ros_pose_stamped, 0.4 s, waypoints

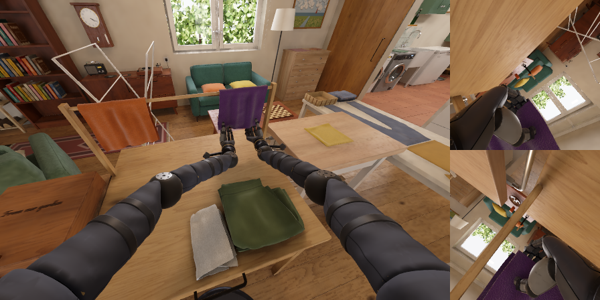R 863 -166 995, 80 13 59, 58 9 -81, 40, tips 15 19 124, 21 74 125, 4 74 125, -12 75 122, -28 77 109. L 810 10 1006, 81 6 58, -58 -4 81, 39, tips 15 -20 124, 21 -74 125, 4 -75 125, -12 -75 121, -27 -77 109. Base. Head 0 41. Camera 134 0 1438, 75 0 -66, 0 -100 0
right_pose: {position: {x: 0.8632, y: -0.1665, z: 0.9954}, orientation: {x: -0.347, y: 0.295, z: -0.577, w: 0.679}}
right_gripper: {position: 0.0402}
right_thumb: {thumb_x: 0.0148, thumb_y: 0.0191, thumb_z: 0.1241}
right_index: {index_x: 0.0210, index_y: 0.0740, index_z: 0.1252}
right_middle: {middle_x: 0.0043, middle_y: 0.0745, middle_z: 0.1249}
right_ring: {ring_x: -0.0122, ring_y: 0.0749, ring_z: 0.1217}
right_little: {little_x: -0.0275, little_y: 0.0770, little_z: 0.1091}
left_pose: {position: {x: 0.8101, y: 0.0097, z: 1.0062}, orientation: {x: 0.311, y: 0.333, z: 0.651, w: 0.607}}
left_gripper: {position: 0.0392}
left_thumb: {thumb_x: 0.0153, thumb_y: -0.0199, thumb_z: 0.1245}
left_index: {index_x: 0.0209, index_y: -0.0736, index_z: 0.1249}
left_middle: {middle_x: 0.0043, middle_y: -0.0748, middle_z: 0.1250}
left_ring: {ring_x: -0.0123, ring_y: -0.0751, ring_z: 0.1213}
left_little: {little_x: -0.0271, little_y: -0.0771, little_z: 0.1092}
base: {forward: 0.0000, left: 0.0000, turn_left: 0.000}
head: {pan: 0.000, tilt: 0.722}

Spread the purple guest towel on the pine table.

right_pose: {position: {x: 0.8610, y: -0.1672, z: 0.9951}, orientation: {x: -0.347, y: 0.295, z: -0.576, w: 0.679}}
right_gripper: {position: 0.0290}
right_thumb: {thumb_x: 0.0149, thumb_y: 0.0253, thumb_z: 0.1241}
right_index: {index_x: 0.0210, index_y: 0.0678, index_z: 0.1252}
right_middle: {middle_x: 0.0043, middle_y: 0.0682, middle_z: 0.1249}
right_ring: {ring_x: -0.0122, ring_y: 0.0669, ring_z: 0.1217}
right_little: {little_x: -0.0276, little_y: 0.0689, little_z: 0.1091}
left_pose: {position: {x: 0.8075, y: 0.0095, z: 1.0057}, orientation: {x: 0.311, y: 0.333, z: 0.651, w: 0.607}}
left_gripper: {position: 0.0271}
left_thumb: {thumb_x: 0.0154, thumb_y: -0.0277, thumb_z: 0.1245}
left_index: {index_x: 0.0209, index_y: -0.0696, index_z: 0.1249}
left_middle: {middle_x: 0.0043, middle_y: -0.0673, middle_z: 0.1250}
left_ring: {ring_x: -0.0123, ring_y: -0.0686, ring_z: 0.1213}
left_little: {little_x: -0.0272, little_y: -0.0697, little_z: 0.1092}
base: {forward: 0.0001, left: 0.0000, turn_left: 0.000}
